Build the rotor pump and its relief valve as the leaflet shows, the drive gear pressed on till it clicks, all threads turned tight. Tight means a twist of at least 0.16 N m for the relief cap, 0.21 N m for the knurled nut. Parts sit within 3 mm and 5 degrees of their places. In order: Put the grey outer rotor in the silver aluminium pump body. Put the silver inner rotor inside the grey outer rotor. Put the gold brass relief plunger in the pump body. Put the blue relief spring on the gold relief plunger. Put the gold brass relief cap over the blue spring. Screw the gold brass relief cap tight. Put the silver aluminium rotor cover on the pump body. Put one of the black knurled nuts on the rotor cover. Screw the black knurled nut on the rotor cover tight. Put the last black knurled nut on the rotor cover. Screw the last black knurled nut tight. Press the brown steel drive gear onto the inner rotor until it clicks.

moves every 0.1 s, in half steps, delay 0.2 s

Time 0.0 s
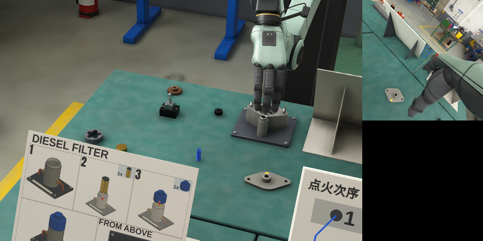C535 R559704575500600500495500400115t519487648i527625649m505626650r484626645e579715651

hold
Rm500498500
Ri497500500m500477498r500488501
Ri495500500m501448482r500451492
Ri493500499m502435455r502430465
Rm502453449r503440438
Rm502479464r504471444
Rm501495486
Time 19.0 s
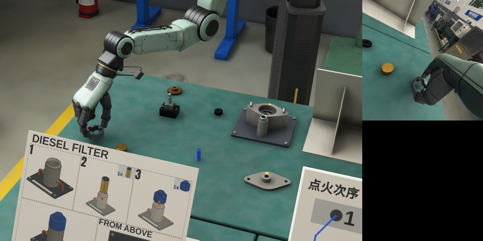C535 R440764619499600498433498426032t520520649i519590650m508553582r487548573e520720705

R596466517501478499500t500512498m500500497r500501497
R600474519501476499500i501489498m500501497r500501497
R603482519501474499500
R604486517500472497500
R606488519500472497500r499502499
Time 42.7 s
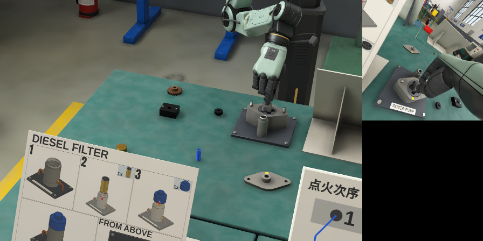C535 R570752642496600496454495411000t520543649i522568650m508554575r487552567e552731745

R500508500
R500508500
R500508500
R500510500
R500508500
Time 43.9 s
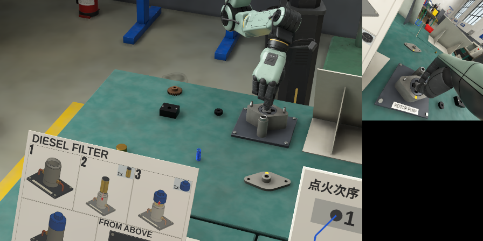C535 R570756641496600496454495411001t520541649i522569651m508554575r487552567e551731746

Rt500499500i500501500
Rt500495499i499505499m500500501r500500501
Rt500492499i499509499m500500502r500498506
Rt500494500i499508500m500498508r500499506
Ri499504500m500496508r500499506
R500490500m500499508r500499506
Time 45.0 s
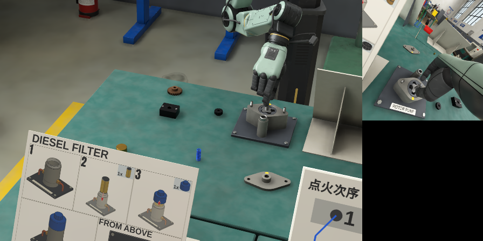C535 R570749641496600496454495411013t520533649i521579650m508553588r487549579e552731744

R467482457
R454490439
R444496426500498500500
R439502420
R436508420500498500500
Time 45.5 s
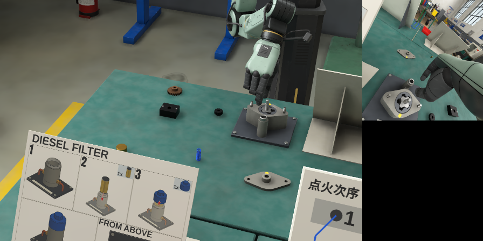C535 R559744626497600497455496411013t520533649i521579650m508552590r487549579e556731732

R436510420499498501500
R437510419499498501500
R437510419499498501500
R437512419497498500500
R437512419497498500500
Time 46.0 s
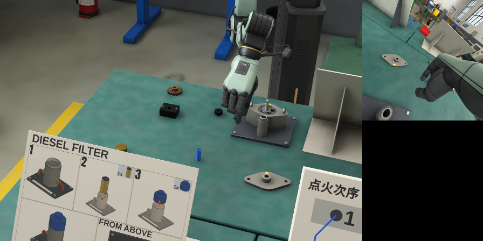C535 R543747606497600498457497410013t520533649i521579650m508552590r487549579e555729714

R436512417497498500500
R437512419497498500500
R437512419499498501500
R437514419499498501500
R439516418497498500500
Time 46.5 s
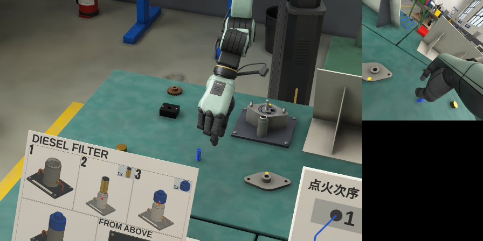C535 R524750581498600498459497409013t520533649i521579650m508552590r487549579e548722695

R439520420497496500500
R443526425
R450532432
R458538444
R469544458496498501500
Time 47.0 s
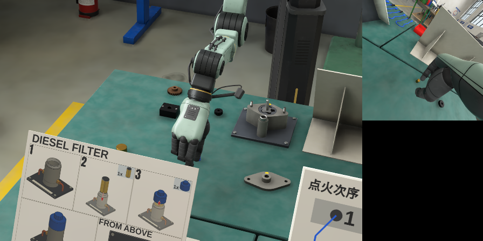C535 R509757563499600498461498408013t520533649i521579650m508552590r487549579e539709676

R482544475
R495536491
R501524499
hold
hold
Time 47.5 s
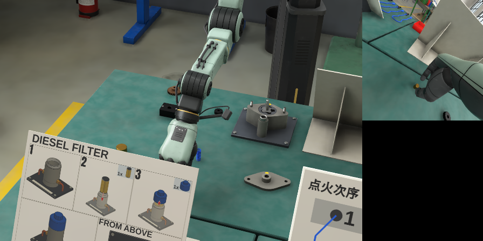C535 R504766556498600497461496408013t520533649i521579650m508552590r487549579e536704670

hold
hold
R500508500
R501516499
R501518499
R501516499
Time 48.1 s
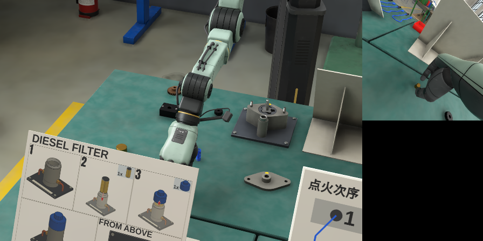C535 R504768556498600496461496408013t520533649i521579650m508552590r487549579e536704670

R500512500
R500508500
hold
hold
Rt500502500i500498500
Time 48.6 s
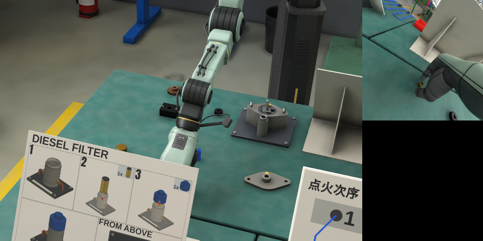C535 R504771556498600496461496408013t520533649i521579650m508552590r487549579e536703670

Rt499505500i500495500
hold
Rt500504500i501495500
Rt500504500i500495500
Rt500504500i500495500
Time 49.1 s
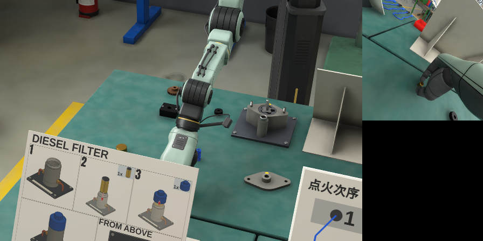C535 R504771556498600496461496408006t519538649i521574650m508552590r487549579e536703670

Rt500504500i500495500
Rt500502500
Rt501503499i501496499m500500499
Rt501507498i501493497m500500497r500500497
Rt501510497i502490496m500499496
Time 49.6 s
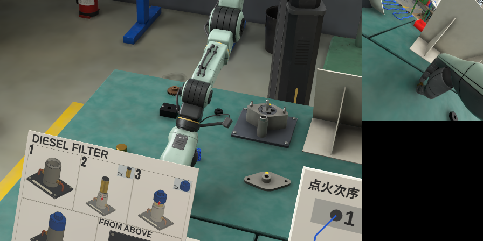C535 R504771556498600496461496408001t520540649i521570651m508553589r487549579e536703670

R500488500m500500496r500500496
R503472503t501510497m500500496r500500497
R512460516500498500500m500500496r500500497
R525454529500496500500m500500496r500500497
R537456542500492500500i501490497m500500496r500501497
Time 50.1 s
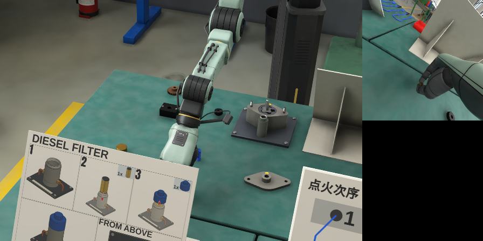C535 R506765558498600496462495407000t520542648i522569650m508552583r487549574e537706672

R547462552501488499500
R553470562501486499500m500500496r500501497
R560474570501484499500
R566480576501482499500m500501497r500501497
R568482576501480499500
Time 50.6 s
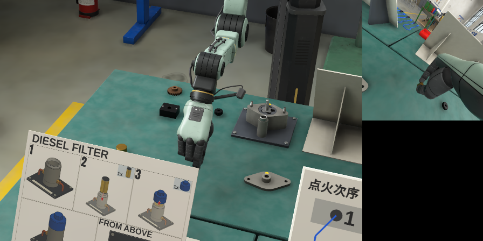C535 R518756572498600495472495404000t520542648i522569650m508553578r487550570e543718687

R566486576503480500500
R566486576503482500500
R567488577503482497500
R568488576503482497500
R568488576501480499500
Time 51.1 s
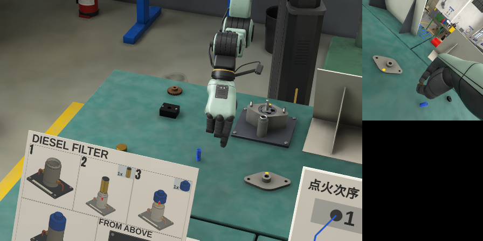C535 R539752595499600495491495401001t520542648i522569650m508554576r487551568e549726706

R566488576501480499500
R566488576501482499500
R566490576503482497500
R560492570504484499500
R555494561503490500500
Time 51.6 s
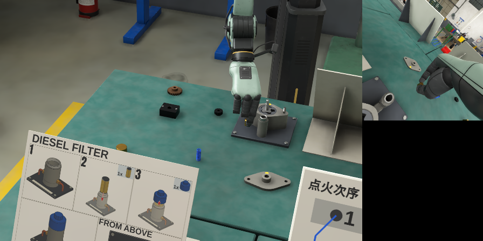C535 R557748616500600495508495400001t520542648i522569650m508554576r487551568e554731724

R542500548501494499500
R531504536
R519508520501498499500
R508514509
R501514501
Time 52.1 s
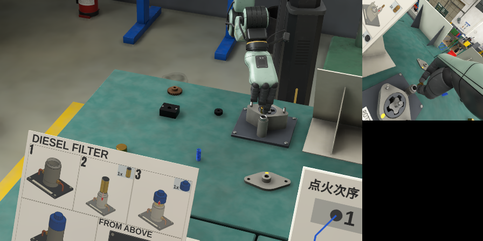C535 R566749626500600495512495401001t520542648i522569650m508554576r487551568e555731734

R500506500
hold
hold
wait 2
R503502500
R503506500
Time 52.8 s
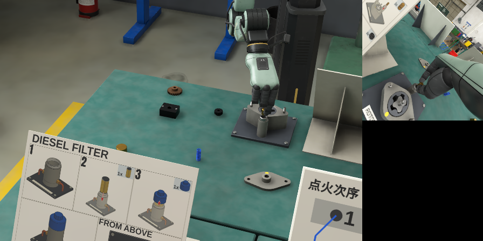C535 R566750626500600496512496401001t520542648i522569650m508554576r487551568e555731735

R500508500
R500510500
R500512500
R500508500
hold
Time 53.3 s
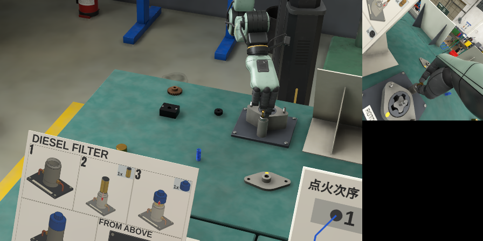C535 R566753626500600496512496401001t520542648i522569650m508554576r487551568e555732736

hold
R500502500t500506498i501494498r500501500
Rt500501500i500498500r500501500
R500502500t500499500i500501500r500499500
Rr500499500
Rt500499500i500501500
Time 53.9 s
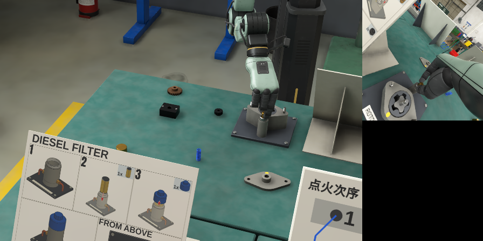C535 R566753626500600496512496401002t519541649i521570650m508554576r487552568e555732736

Ri500501500
Rt500496500i499504500
Rt500495500i499506500m500501504r500499504
Ri499506500m500500505r500499506
Rm500497507r500498509
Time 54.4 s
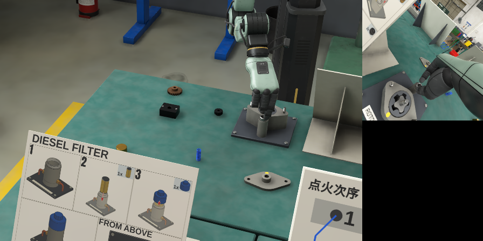C535 R566753626500600496512496401006t519538649i521573650m508554576r487550568e555732736

Rt500501500i500500499m499499507r500499507
R500494500t500499500i500501500m499501505r500499505
R496486498m500502504r500500503
R483484491t500498500m500500503
R468488481m500500502
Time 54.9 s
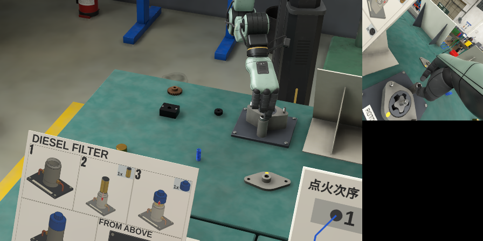C535 R566752626500600496512496401011t519535649i521578650m508553586r487548578e555732736

R449496469500502500500m500500502
R430500458499504499500m500500502
R418500451497504500500
R411502446499506501500
R410506445
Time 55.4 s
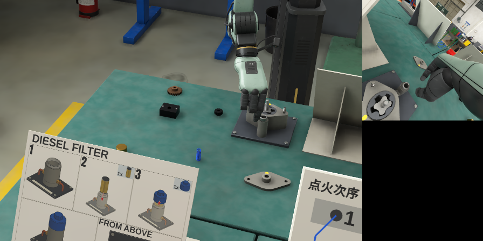C535 R553751618501600495511495401013t519534649i521578650m508553589r487548580e553731726

R410508445499506501500
R408512446499506501500
R412518448499506501500
R425526455
R443532466499504501500
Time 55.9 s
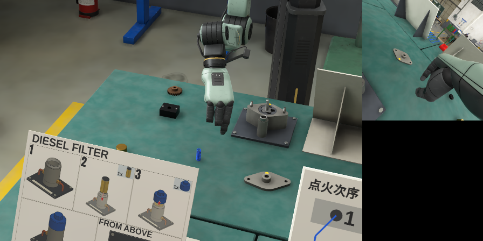C535 R528753603501600495506495400013t519534649i521578650m508553590r487548580e545727710

R467534479
R487530493
R499520499
hold
hold
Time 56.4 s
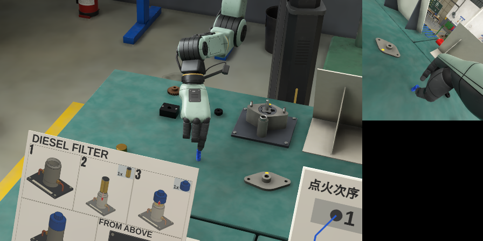C535 R517761596501600495504495400013t519534649i521578650m508553590r487548580e542726706

hold
R500510500
R500520500
R500522500
R500520500
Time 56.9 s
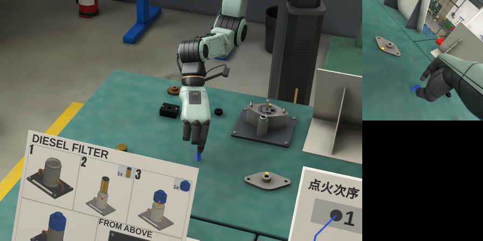C535 R517764596500600495504495400013t519534649i521578650m508553590r487548580e542726707

R501516501
R500510500
hold
hold
Rt500502500i500497500
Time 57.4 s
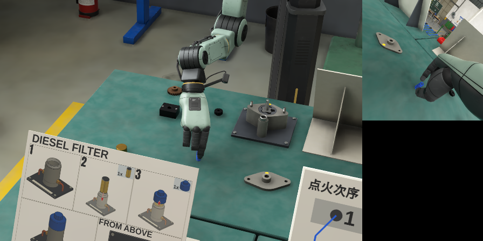C535 R517768596500600494504494400013t519534649i521578650m508553590r487548580e543726708

Rt500505500i500494500
hold
Rt500504500i501494500
Rt500504500i501494500
Rt500504500i501494500
Rt500504500i501494500
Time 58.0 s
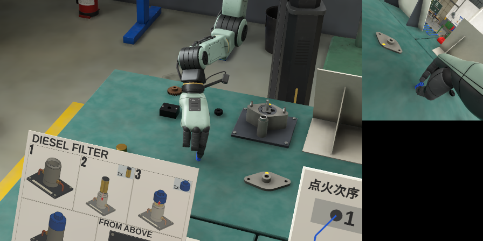C535 R517768596500600494504494400004t519539649i521572651m508553590r487548580e543726708

Rt500502499i500497499
Rt501505498i501493497m500500498r500500498
Rt501509497i501490496m500499496r500500496
R499498501t501510497
R501488501t501511497m500500496r500500496
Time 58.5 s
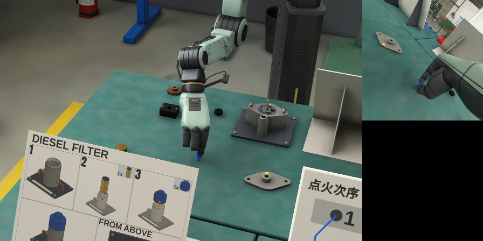C535 R517768596500600494504494400001t519540648i522568650m508553589r487548579e543726708

R503474503m500500496r500500497
R514458509m500500496r500500497
R526450516500498500500i502490497m500500496r500501497
R546450528500496500500
R564454539500496500500t502509498m500500496r500501497
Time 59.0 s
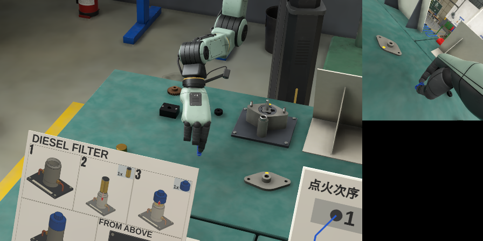C535 R520759598500600494504494400000t519541648i522568650m508552582r487549572e544727709

R576460546500496500500
R582468549501494499500m500500497r500501497
R583474551
R583478551501496499500t501510497m500501498r500501498
R583480551501494499500
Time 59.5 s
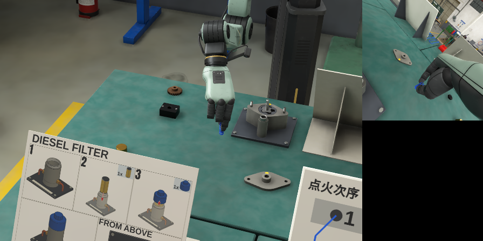C535 R537750609500600494508494401000t520541649i522568650m508553578r487550569e551730720

R583482551501494499500
R575486548501496499500
R564490539501496499500
R550496530
R536502521
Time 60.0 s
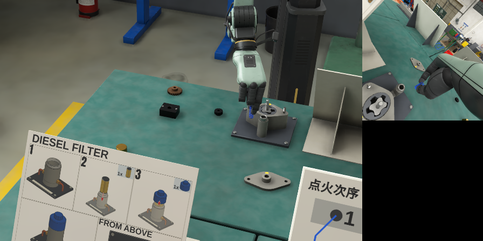C535 R560744623500600494512494401000t519541648i522568650m508553576r487551567e555731731

R519510512
R507514504
R501510501
hold
hold
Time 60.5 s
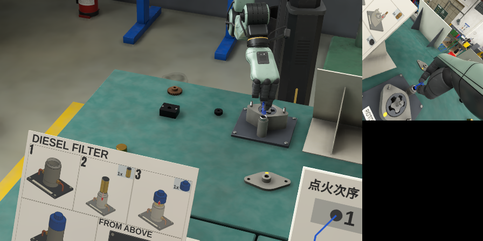C535 R566746626501600494512494401000t519541648i522568650m508553576r487551567e555731735

hold
R501502499500500503500
R502504496500500506500
R502506496
R501508499
R501510501
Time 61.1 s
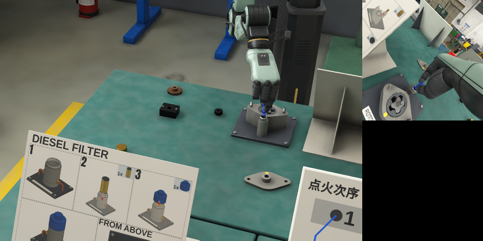C535 R566747626498600494513495401000t519541648i522568650m508553576r487551567e555731734

R500512500t503509497m500501500r499501500
R500512500
R500510500
R500510500
R500512500
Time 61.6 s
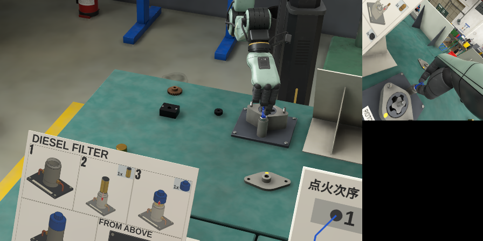C535 R566750626498600494513495401001t521541648i522568650m508554576r486552567e555732736

R500510500
R500510500
hold
hold
hold
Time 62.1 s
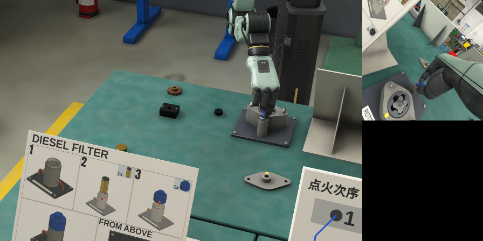C535 R566753626498600494513495401001t521541648i522568650m508554576r486552567e555732737

R499502501t500505499i500495498
Rt500501500i500499500
R500502500t500499500i500501500
hold
Rt500499500i500501500
Rt500499500i500501500
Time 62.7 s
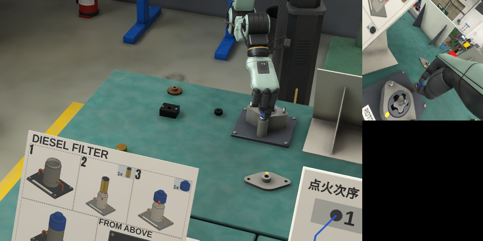C535 R566753626498600494513495401003t520540649i522569651m508554576r486552567e555732737

Rt500495500i499505500m500500501r500500501
Rt500494500i499508499m500501504r500498505
Rm500498508r501497508
Rt499498500i499504500m500496507r501497508
Rt499501500m500498507r500499506
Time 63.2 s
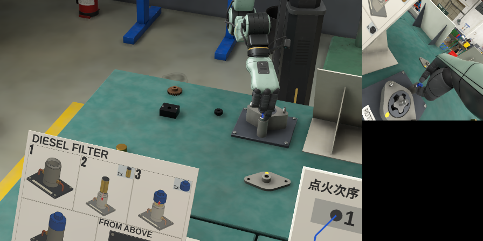C535 R566753626498600494513495401011t520535648i521575650m508555579r486550570e555732737

R500492500m500500506r500500504
R500480500t500501500i500501500r500500503
R494478500t500496500i499504499
R483484497t500492500i499507499
R465490492t500491500i499509500
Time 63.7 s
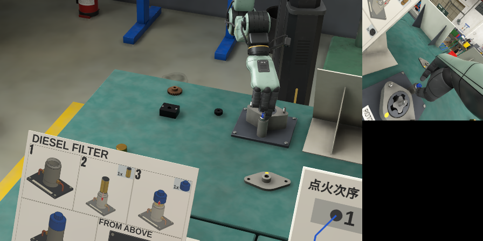C535 R566751626498600494513494401011t519535648i521578650m508552589r487548579e555732736

R447496487500502500500
R426500482500506500500
R410502480501508499500
R402504477503510500500
R397506476501512501500
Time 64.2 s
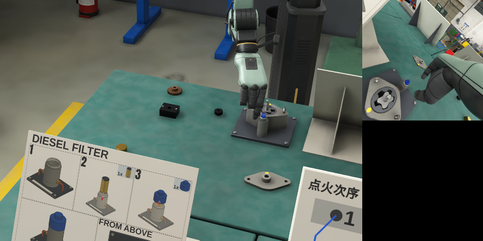C535 R549749622499600495509495401025t519525648i520588650m508552589r487548579e554731731

R397508476501512501500
R396508477503512500500
R396508477501512501500
R397508476501512501500
R397508476501512501500
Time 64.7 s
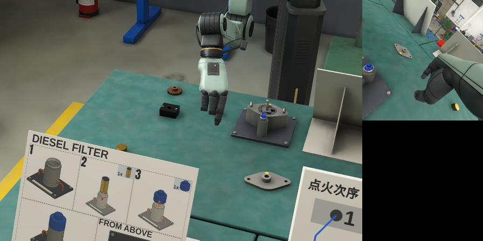C535 R523751616499600497499497400025t519525648i520588650m508552589r487548579e547730720

R397508476501512501500
R397508476501510501500
R397508476500512500500
R396508477500512500500
R397512476501512501500
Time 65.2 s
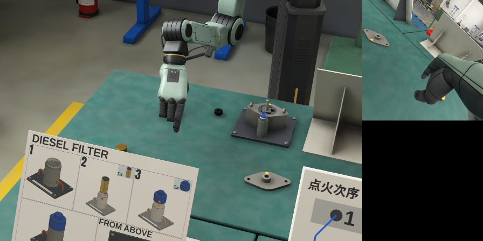C535 R495753609500600498489498401025t519525648i520588650m508552589r487548579e535725708

R400516476501512501500
R403520476501510501500
R416526481500508503500
R435532484
R462534492499502501500
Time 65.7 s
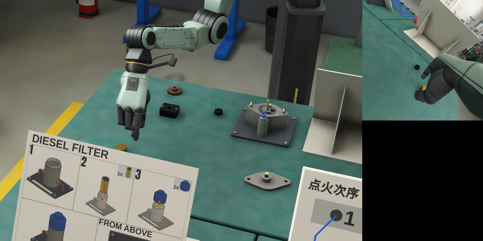C535 R467758603501600500479500402025t519525648i520588650m508552589r487548579e521717698

R486528497
R499520499
R501508499
hold
hold
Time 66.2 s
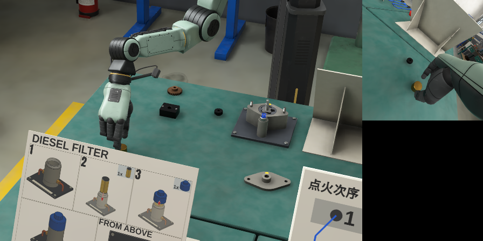C535 R460765602501600500478500402025t519525648i520588650m508552589r487548579e518715696

R501510499
R501520499
R501524499
R501524501501500501500
R500516500
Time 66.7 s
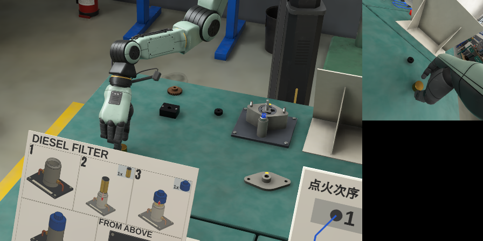C535 R460769601500600500478500402025t519525648i520588650m508552589r487548579e519716696

R500508500
R500504500
hold
hold
Rt500502500i500498500
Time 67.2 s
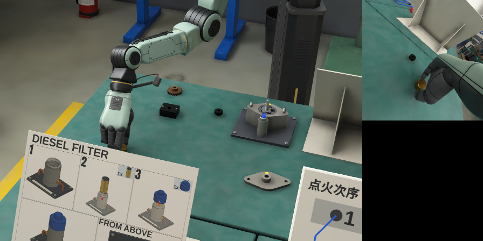C535 R460771601500600500478500402025t519525648i520588650m508552589r487548579e519716696

Rt500505500i500495500
Ri500495500
Rt500504500i500494500
Rt500504500i500494500
Ri501494500
Rt500504500i501494500
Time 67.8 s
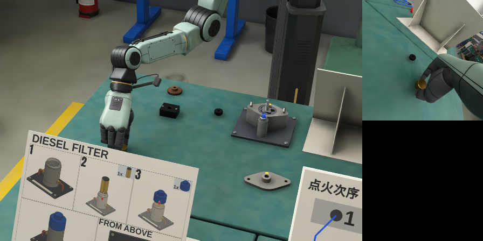C535 R460771601500600500478500402016t519531649i520581650m508552589r487548579e519716696

Rt500502500i500496499
Rt501507498i501492497m500500497r500500497
Rt501512497i502487496m500500496r500500496
R500498500
R501486501t501513497m500500496r500500497
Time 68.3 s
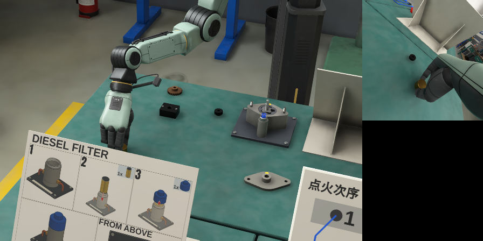C535 R460771601500600500478500402014t519532648i521578650m508553587r487548577e519716696

R506470500m500500496r500500497
R520458503500498500500m500500496r500500497
R538450508500492500500m500500496r500501497
R562450516500486500500m500500496r500501497
R581456519500478500500
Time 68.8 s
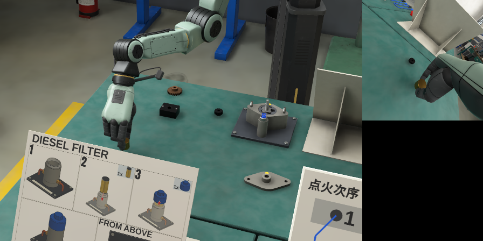C535 R466761603499600500482500402014t519532648i521578650m508553580r487549572e521717698

R594466521501474499500m500501497r500501497
R600474521501472499500
R601482523501470499500
R601486523503468497500t502512497m500501499r500502499
R601486523503468497500
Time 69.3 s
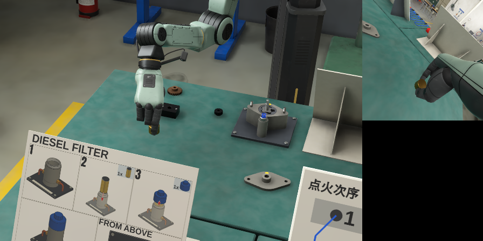C535 R489754608498600499504499400014t519532648i521578650m508554577r487550569e532723705

R601486523500470497500
R603488524500470497500
R603488524501470499500
R604488523501470499500
R604488523501470499500
